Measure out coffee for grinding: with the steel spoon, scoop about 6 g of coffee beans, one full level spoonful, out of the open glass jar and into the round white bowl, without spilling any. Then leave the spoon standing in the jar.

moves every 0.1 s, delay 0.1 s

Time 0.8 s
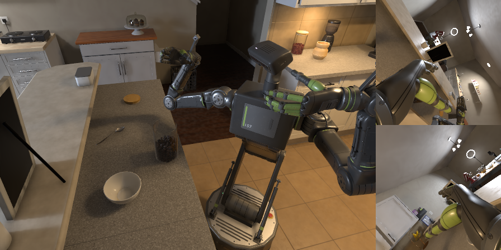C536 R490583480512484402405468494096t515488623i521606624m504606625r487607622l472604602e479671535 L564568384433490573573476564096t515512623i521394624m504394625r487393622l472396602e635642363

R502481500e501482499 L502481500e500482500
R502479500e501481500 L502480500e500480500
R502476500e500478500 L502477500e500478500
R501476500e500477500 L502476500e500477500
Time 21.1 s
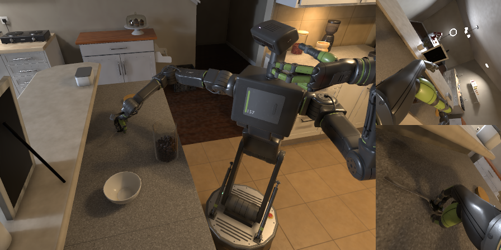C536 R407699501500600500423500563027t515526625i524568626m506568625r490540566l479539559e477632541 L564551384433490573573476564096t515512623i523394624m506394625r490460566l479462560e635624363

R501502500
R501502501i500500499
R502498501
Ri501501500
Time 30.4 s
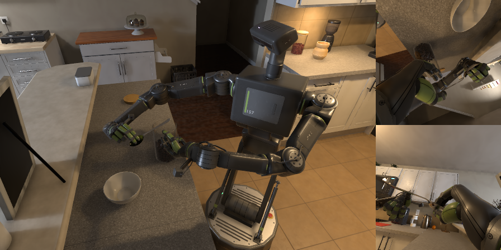C536 R451643411574518435492407465000t515541623i523555625m507555624r490543556l478542551e467638498 L478639413434471569508406468036t515478624i524428625m506428625r490460566l478461559e588643384

hold
hold
hold
hold
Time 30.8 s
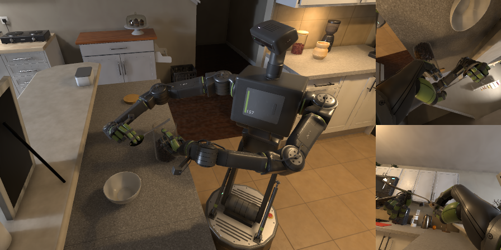C536 R451643411574518436492407465000t515541623i523555625m507555624r490543556l478542551e467638498 L478639414433471569508405468036t515478624i524428625m506428625r490460566l478461559e587642384

L503498501
L504498501
L504498501
hold
hold
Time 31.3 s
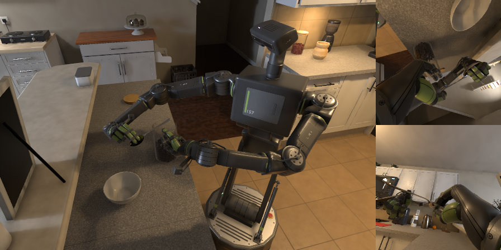C536 R451643411574518436492407465000t515541623i523555625m507555624r490543556l478542551e467638498 L478638414433471569508405468036t515478624i524428625m506428625r490460566l478461559e588642384

L497496506498501497500t500499500i500502500m500502500e490488505
L492493512497503495500t500497500i500501500m500501500r500500499e483476509
L489492516497503495500t501488498i499505499m500505499r500500497l501500498e482473512
L489493515497502497500t500495500i500504500m500504500r500500499l501500500e483477513
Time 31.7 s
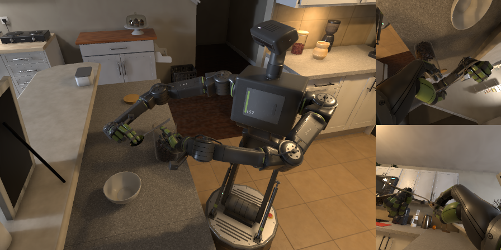C536 R451643411574518436492407465000t515541623i523555625m507555624r490543556l478542551e467638498 L476637417434476571503404471033t515477624i524429625m506429625r490460566l478461559e585637385

L491495513m500504501r500500501e485484512
L494496510t499500501i500503501m500503501e490489509
L498497505i500504501m500504501l500500501e493493506
L501498502t500497500i500505500m500504500e495499505
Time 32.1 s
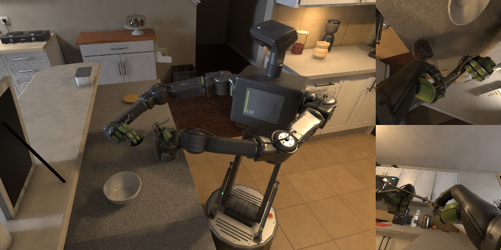C536 R451643411574518436492407465000t515541623i523555625m507555624r490543556l478542551e467638498 L471635422435479573500404473023t515472624i524434625m506434625r490460566l479461559e580630389

Lt500496499i500503499m500503499r500500499
Lt501488497i499506498m500507497r500500497l500500498
Lt500499500i500502500m500502500r500500499l500500499
Lt501495499i500504499m500504499r500500499l500500498
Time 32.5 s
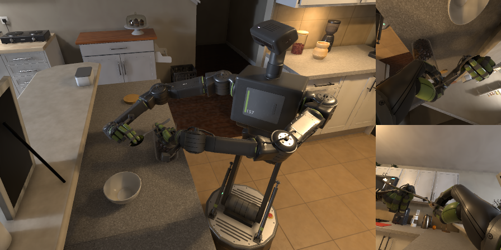C536 R451643411574518436492407465000t515541623i523555625m507555624r490543556l478542551e467638498 L471635422435479573501404473008t516463622i523440624m506441624r490460564l479461558e579630389

Rt502520491m498487493 Lt499506502i501497501m500497501r500500502l500500501
L503499499m500497501
Lt499500501i500502501m500503501
Rm501489493 L503499499t500496500m500504500
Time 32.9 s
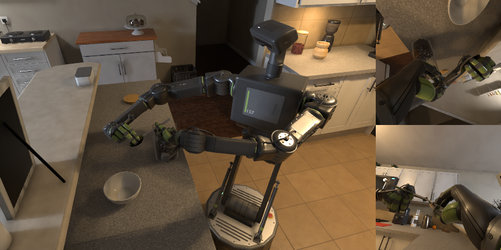C536 R451643411574518436492407465000t514541623i523555625m504555624r490543556l478542551e467638498 L471635422435479573501404473015t515468624i524438625m506439625r490460566l479461559e579630389

Lt500495500i500505500m500505500
Lt500496500i500506500m500505500
Lt500496500i500505500m500505500
Lt500496500i500506500m500505500
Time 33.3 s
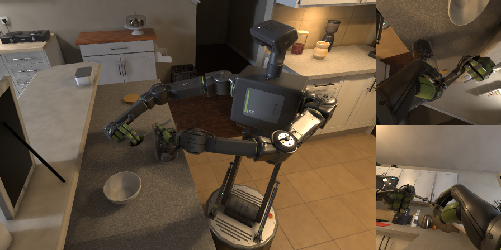C536 R451643411574518436492407465000t514541623i523555625m505555624r490543556l478542551e467638498 L471636422435479573501404473003t515463624i524445626m507446625r490460566l479461559e580630389

Lt500499500i500503500m500501500
Lt501489496i498506497m499505497r500500499l500500499
Lt503477490i497510495m499510494r500500497l501500497
Lt504469484i496514492m498514491
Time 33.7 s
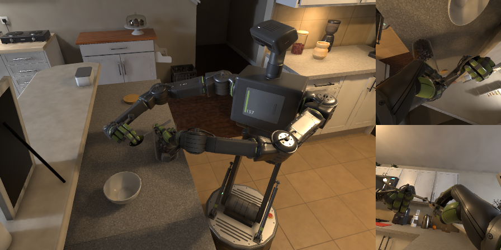C536 R451643411574518436492407465000t514541623i523555625m505555624r490543556l478542551e467638498 L471636422435479573501404473000t515459624i523450625m506449624r490460566l478461559e580630389

Lt504474487r500500497
Li497513493r500500497l501500498
Li497514494m497511494r500500497l500500498
Lt503476487r500500497l500500498
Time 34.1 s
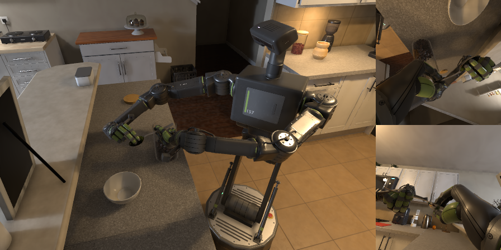C536 R451643411574518435492407465000t514541623i523554624m505555624r490543556l478542551e467638498 L471635422435479573500404473000t517455622i525451624m508451623r490460562l479461556e580630389

Li494512495m497512494r500500497l500500498
Lt501492497i496504498m500502499r500500501l501500500
Lt500505502i500498500m501495502l500500502
Lt499507502i500495500m501492502l500500502
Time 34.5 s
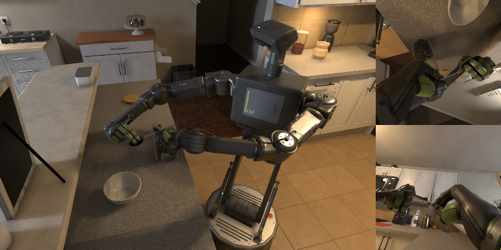C536 R451643411574518435492407465000t514541623i523554624m505555623r490543556l478542551e467638498 L471635422435479573500404473000t517451621i526451625m506454622r491460560l479461554e580630389

Lt500509502i501495500m502491502r500500501
Lt499516503i500488501m501485503r500500502l500500502
Lt498518504i498490501m501486503r500500503
Lt498513502i498493500m500490501r499499503
